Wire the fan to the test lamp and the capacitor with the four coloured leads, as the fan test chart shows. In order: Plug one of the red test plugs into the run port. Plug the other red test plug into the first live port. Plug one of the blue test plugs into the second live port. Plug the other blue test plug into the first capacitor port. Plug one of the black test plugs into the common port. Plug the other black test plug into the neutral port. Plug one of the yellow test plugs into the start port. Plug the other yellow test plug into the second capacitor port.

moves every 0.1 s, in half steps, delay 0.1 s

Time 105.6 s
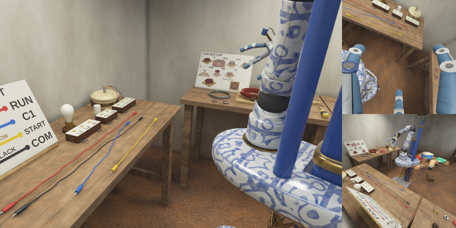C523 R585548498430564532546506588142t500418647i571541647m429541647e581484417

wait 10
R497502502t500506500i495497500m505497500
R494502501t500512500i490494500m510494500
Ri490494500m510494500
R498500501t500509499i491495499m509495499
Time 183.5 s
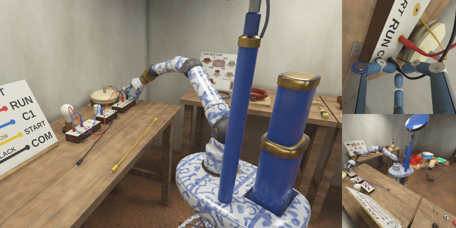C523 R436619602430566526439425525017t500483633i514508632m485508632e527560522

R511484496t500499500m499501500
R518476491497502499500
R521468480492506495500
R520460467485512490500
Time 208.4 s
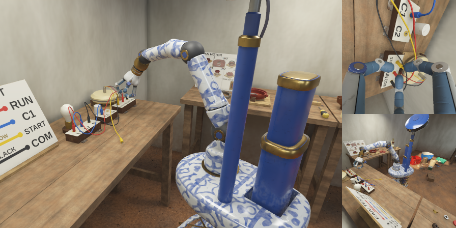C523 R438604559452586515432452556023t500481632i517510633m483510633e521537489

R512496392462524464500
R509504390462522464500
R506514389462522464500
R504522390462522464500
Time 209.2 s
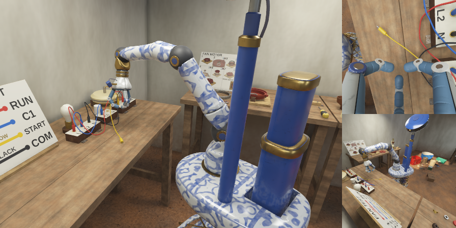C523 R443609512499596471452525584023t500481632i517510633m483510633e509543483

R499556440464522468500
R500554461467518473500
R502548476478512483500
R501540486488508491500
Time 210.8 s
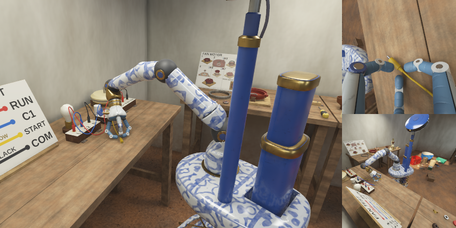C523 R445635488521580443473560575023t500481632i517510633m483510633e496555484

R500506500t500505500
Rt500504500i495499500m505498500
R502504499t500504500i495499500m505499500
R502506499t500504500i495499500m505499500
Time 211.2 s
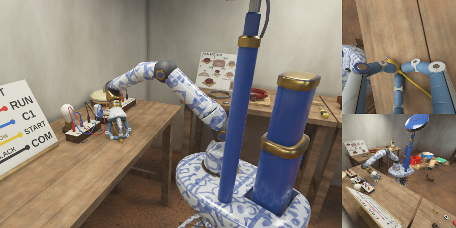C523 R445636488521580444473560575013t500486632i514506632m487506632e496555484

Rt500499500i495499500m505498500
Ri495499500m500501500
Ri496498500
Ri499501500m502500499
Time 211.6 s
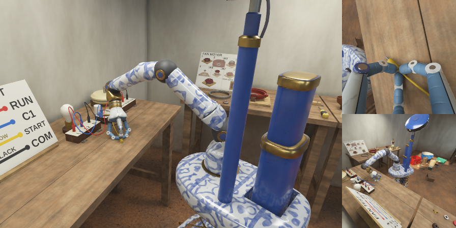C523 R445636488521580444473560575007t500486632i509504632m490505633e496555484

Rt500504499i496499497m507498497
R500502500t500504498i495498495m507497496
R500488500500498500500i494498495m508497495
R499470503502496503500t500504498i493497495
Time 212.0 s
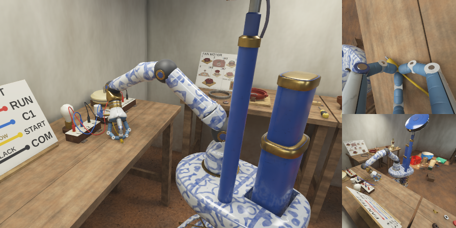C523 R445636488521580444473560575006t500487631i508503633m490504633e496555484

R498452508511492514500t500504498i492497494m509496494
R496444516519486524500t500503499i491497494m510496494
R494438525524480528500t500503499i490497493m510496493
R491438536527478530500t500503499i489496493m511496493
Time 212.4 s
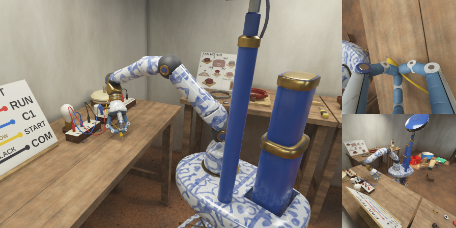C523 R444628490516586451462551577002t500491629i508502632m491503632e501549481

R490440546528478532500t500504499i488496492m512496492
R487446552528478532500t500504498i487495491m513495491
R484452559529478534500t500505497i486495490m514495490
R482456564529478534500t500506497i485494489m514494489
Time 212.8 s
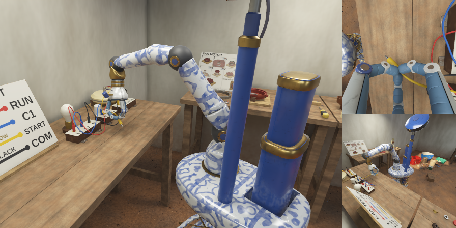C523 R441615500500596472440523577001t500492630i508502633m491503633e510540477

R480462568527476533500i485494488m515494488
R477468570527476533500t500506496i484494488
R476476573529478534500
R476480573529478534500t500506496
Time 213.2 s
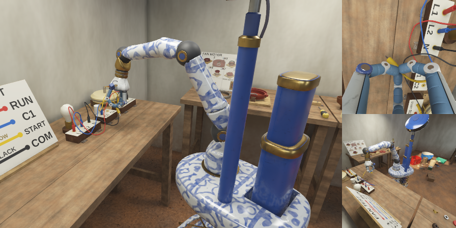C523 R436606516479597491426490566001t500492630i508502633m491503633e517536477

R473488572528478535500
R472494570528478535500
R470502567528478535500
R470510562528478535500
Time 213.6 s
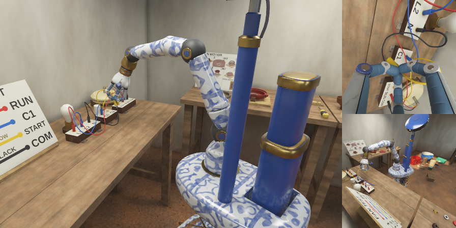C523 R430603532455589506422458547001t500492630i508502633m491503633e522535480

R468518556528478535500
R468524552528478535500
R469530542523482531500
R473532533516486523500
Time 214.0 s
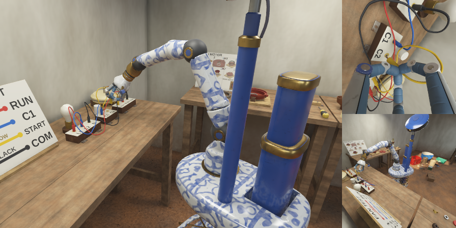C523 R422606545433573513430432522001t500492630i508502633m491503633e524536487

R476532522510494513500e491520536
R479528515503498505500
R487518505
hold
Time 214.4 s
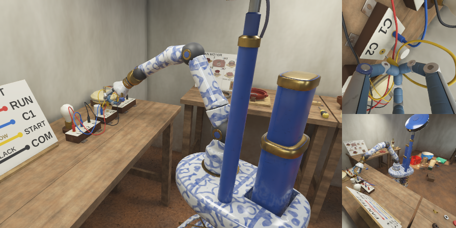C523 R417612551425564515437424512001t500492630i508502633m491503633e523540496

hold
hold
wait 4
R506502494499500503500
R509506492
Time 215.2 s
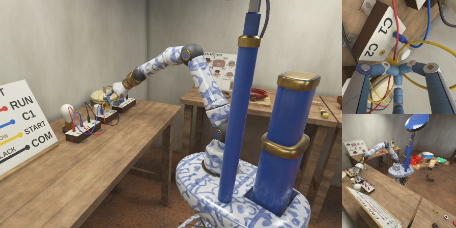C523 R416613551425564515437423512001t500492630i508502633m491503633e522541496

R507508496498500501500
R500510500498500501500
R496508505
R494506506
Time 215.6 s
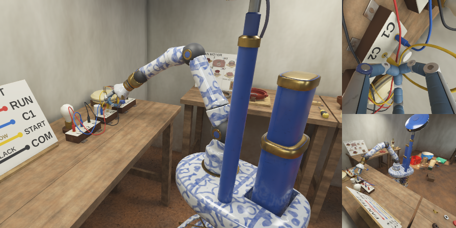C523 R417615550424563514438422513001t500492630i508502633m491503633e524540497

R494506506
R494506506
R497506502
R500508500
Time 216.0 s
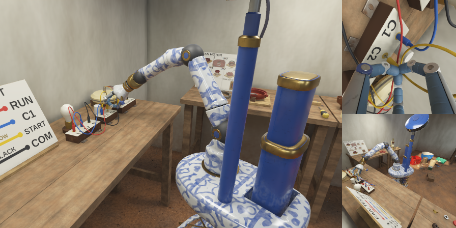C523 R416616552424563514438422513001t500492630i508502633m491503633e523542499

R502506499
R502508499m516493488
hold
hold
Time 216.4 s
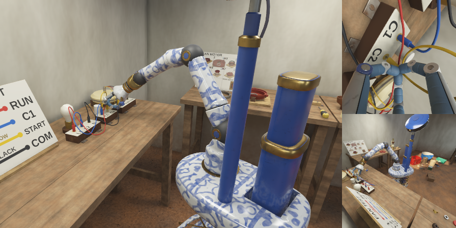C523 R416617552424563514438422513001t500492630i508503633m491503633e523542499

hold
R502510499
R502518499
R500520500
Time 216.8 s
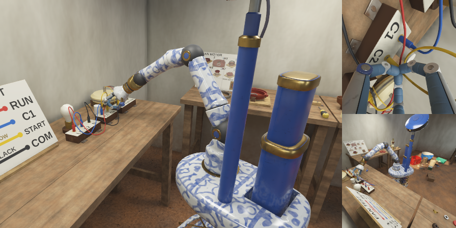C523 R416618552424563514438422513001t500493630i508503633m491503633e523542500

R499522498t500506497
R499526498
R499524498i484492487
R499524498
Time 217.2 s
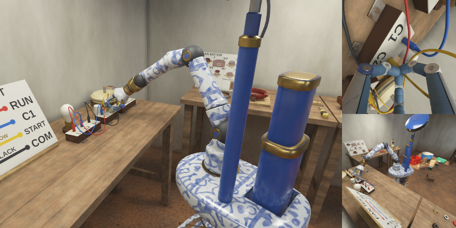C523 R417620552423562515439422512001t500494630i508505634m491505633e523543501

R497522499
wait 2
R497512499
R497504499
R496498498t500500498i489493491m511493491
